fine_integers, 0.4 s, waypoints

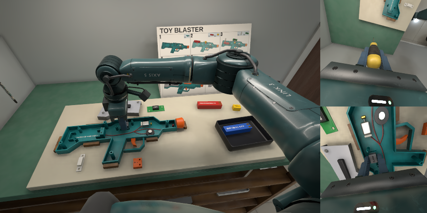R 483 -22 48, 0 0 -100, -98 20 0, 23. L 586 277 301, 1 0 -100, -98 21 -1, 29. Base. Head -19 43. Camera 108 -27 459, 69 -24 -68, -33 -95 0
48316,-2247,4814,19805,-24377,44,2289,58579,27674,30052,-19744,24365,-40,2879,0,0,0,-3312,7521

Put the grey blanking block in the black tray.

48319,-2233,5001,19806,-24377,46,0,58570,27677,30078,-19744,24364,-41,36,-15,11,-1,-3309,7520
